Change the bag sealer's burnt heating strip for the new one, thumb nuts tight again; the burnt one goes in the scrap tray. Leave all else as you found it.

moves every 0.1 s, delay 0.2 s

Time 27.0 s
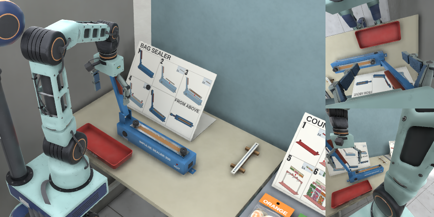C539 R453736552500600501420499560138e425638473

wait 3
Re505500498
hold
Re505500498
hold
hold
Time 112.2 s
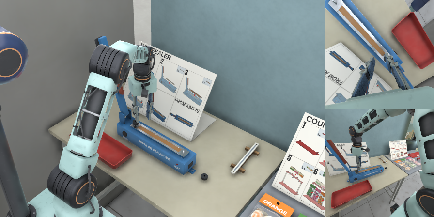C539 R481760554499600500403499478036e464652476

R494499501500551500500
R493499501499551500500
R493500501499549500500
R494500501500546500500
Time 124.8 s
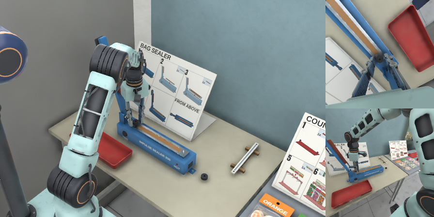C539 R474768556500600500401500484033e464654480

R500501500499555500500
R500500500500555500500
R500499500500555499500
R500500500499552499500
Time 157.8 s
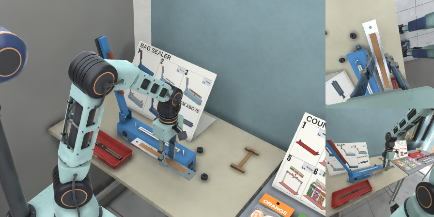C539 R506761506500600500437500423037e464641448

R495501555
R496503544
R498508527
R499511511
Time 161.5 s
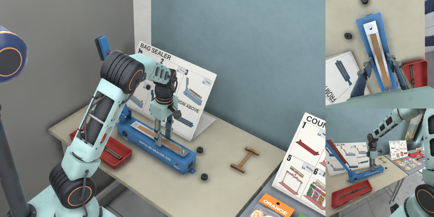C539 R504767532500600500439500420048e476650463

R550490504500457500500e534518496
R558499504500449501500
R558504503500447500500
R547514503500456499500
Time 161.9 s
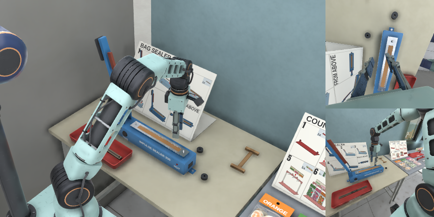C539 R523761535499600500493500400042e489656461

R532531502500473499500
R518538502501487500500
R506531501
R500518501
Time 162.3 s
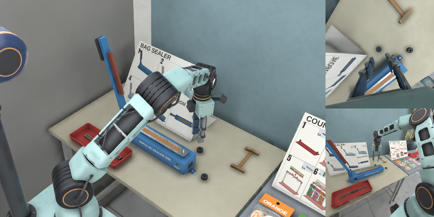C539 R538772536499600500538500407042e502668463

R499508501500500499500
hold
hold
hold
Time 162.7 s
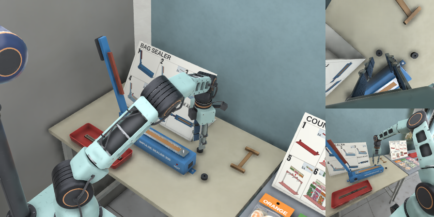C539 R538776536500600500538500408042e503670464

hold
R503508501500500500495
R505515502
R505518502
R503516501
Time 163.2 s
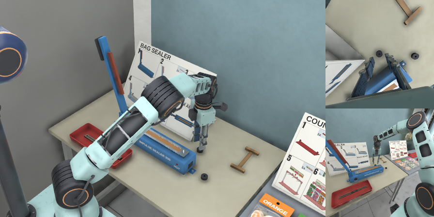C539 R540780537500600500538500408037e504672465

R502515501
R500513500
R500508500
hold
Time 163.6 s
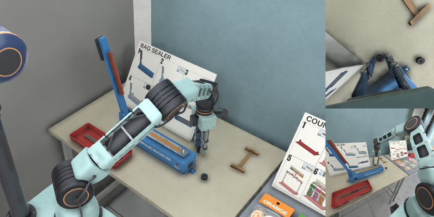C539 R540787537500600500538500408037e506675466

hold
R500499500500500500481
hold
R500500500
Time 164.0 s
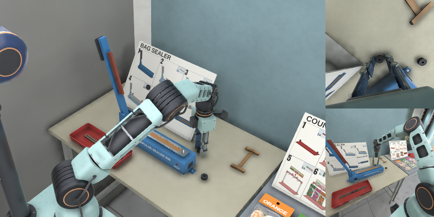C539 R540787537500600500538500408035e506675467

hold
hold
hold
hold
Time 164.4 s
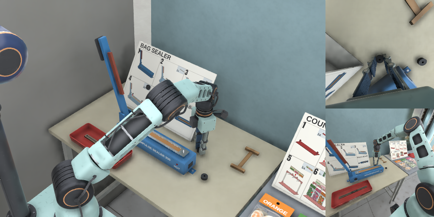C539 R540787537500600500538500408024e506675467

R500500500500500500490
hold
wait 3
R500492500
R500481500
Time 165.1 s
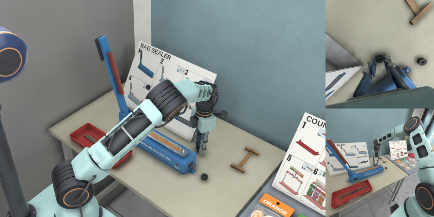C539 R540787537500600500538500408024e506675467

R500467500
R499458500
R498453500
R493454502
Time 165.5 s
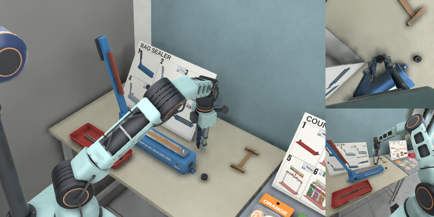C539 R540777537500600501538500408024e503670464

R476465507499495500500
R459478512499489500500
R447490516500485500500
R442497518500485500500
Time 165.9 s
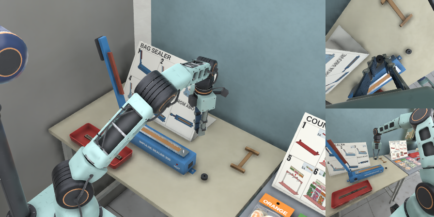C539 R533759539500600500543500410024e495662462

R440500519500485500500
R440500518499485501500
R441500518500485501500
R442500518500485501500
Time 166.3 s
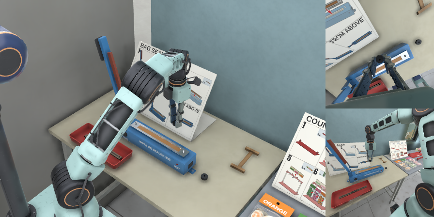C539 R508758546501600500562500422024e487657465

R444500517500485501500
R448500516500486501500
R461500512500490500500
R475500507500494500500
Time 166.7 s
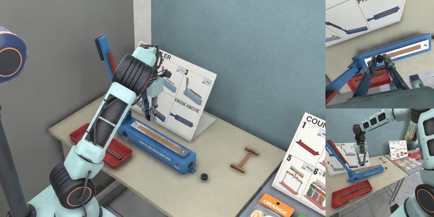C539 R483758552500600500578500437024e481656470

R489500503e501501501
hold
R500500500500500501500
hold
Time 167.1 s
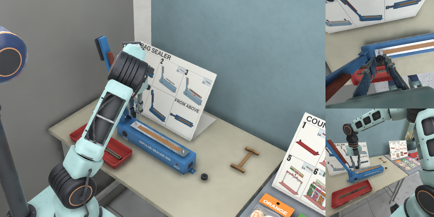C539 R473758555501600500583499444024e480656472

hold
hold
hold
R501506501
R501512502
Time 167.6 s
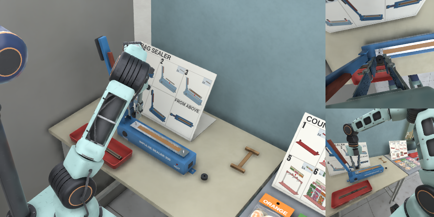C539 R473758555500600500583500444024e480656472

R501516502
R500515501
R500512501
R500509500
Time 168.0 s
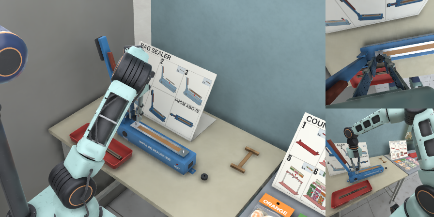C539 R474764555500600500583500444024e482659475

R500508500
R500506500
R500505500
R500504500
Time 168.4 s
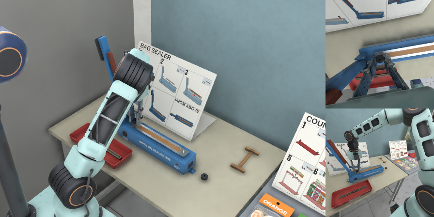C539 R474767555500600500583500444024e482660476

R500503500
hold
hold
R500502500500523500500
R499503500500547500500
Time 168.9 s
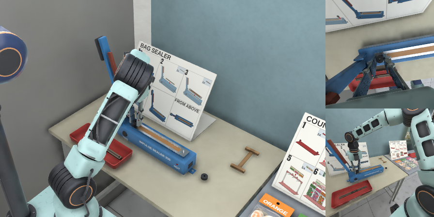C539 R474768555500600500583500444024e483660476

R499503500500556499500
R499503500500556500500
R499503500500557500500
R499503500500557500500
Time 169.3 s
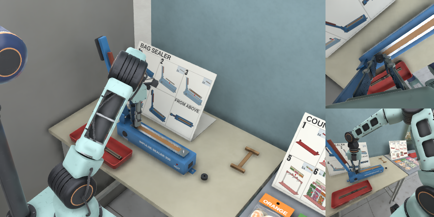C539 R474768555500600500533500406024e476657477

R499503500500557500500
R499503500500557500500
R499503500500556500500
R499503500500557500500
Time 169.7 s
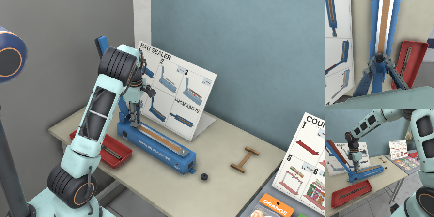C539 R474768555500600501451500413024e469655478

R499503500500558500500
R499504500499557500500
R498504500499556500500
R498504500500557500500
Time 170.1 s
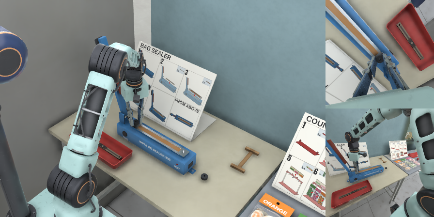C539 R474768555500600501402500479024e463653480

R498504500500556500500
R498504500500556500500
R498504500500556500500
R498504500500552500500
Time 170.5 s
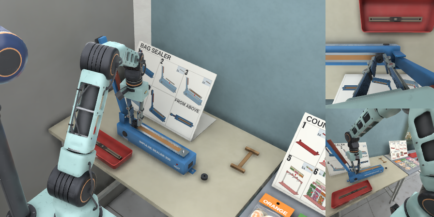C539 R474768555500600501419500559024e457653481

R498504500500533500500
hold
hold
hold
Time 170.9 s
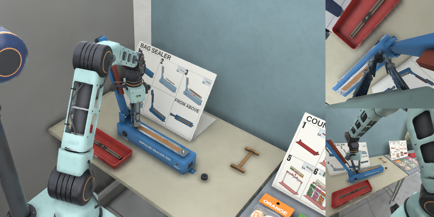C539 R474768555501600501466500594024e454653482

R500500500
hold
hold
hold
R500500501500500500510
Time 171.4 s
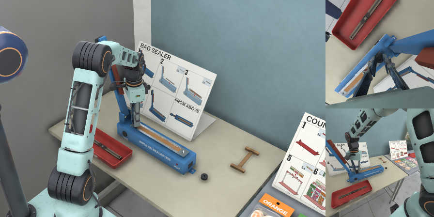C539 R474768555501600501467500594024e454653482

hold
hold
hold
R500501499500492500500
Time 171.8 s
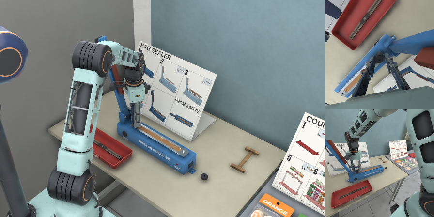C539 R474768556501600501467500594034e454653482

R499501499500470501500
R498501500500452501500
R500501500500446500500
R500501500500445500500
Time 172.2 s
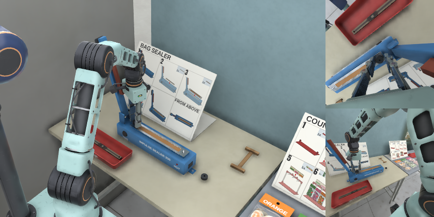C539 R474768555500600500432499574034e457653482

R500500500500444500500
R500500500500443500500
R500500500500444500500
R500500500500444500500
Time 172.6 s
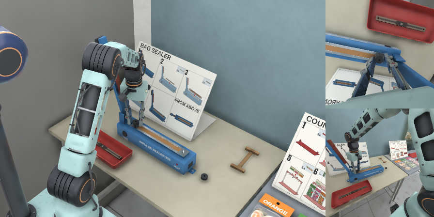C539 R474768556500600500400500499034e462653480

R500500500500444500500
R500500500500444500500
R501500500500445500500
R501500500500445500500
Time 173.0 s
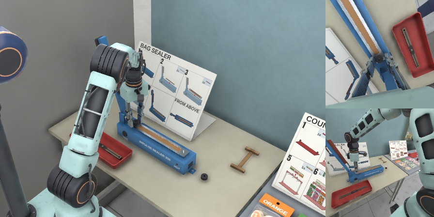C539 R474768555500600500434500425034e468654479

R500500500500445500500
R500500500500445500500
R500500500500444500500
R500500500500444500500
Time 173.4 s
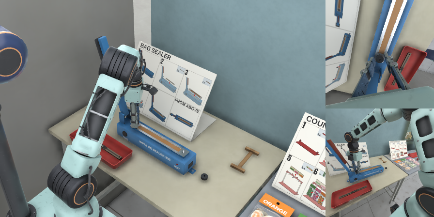C539 R474768555500600500512500401034e474656477

R500500500500444500500
R500500500500453500500
R501500501500475500500
R500500500500492500484
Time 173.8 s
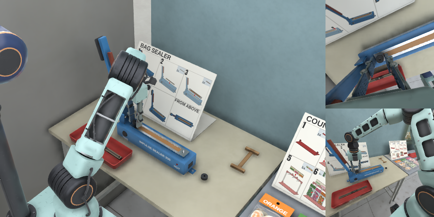C539 R474768555500600500579500438034e480659476

hold
hold
hold
hold
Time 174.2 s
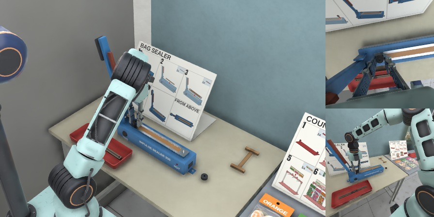C539 R474768555500600500583500444025e481659476

hold
R500500501500501500490
hold
hold
hold
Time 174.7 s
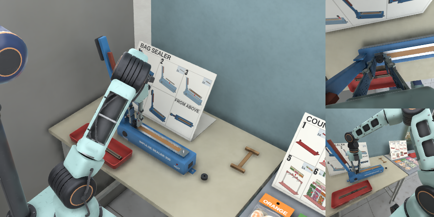C539 R474768555500600500583500444025e481659476

hold
R500500500500523500500
R500500500500546500500
R500500500500556500500
R499500500500556500500
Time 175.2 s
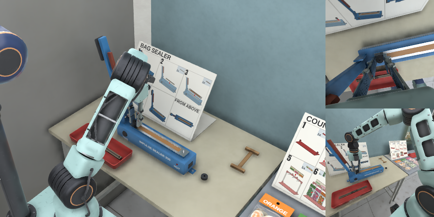C539 R474768555500600500560500420025e478658477

R499500500500555500500
R499500500500555500500
R499500500500555500500
R499500500500556500500
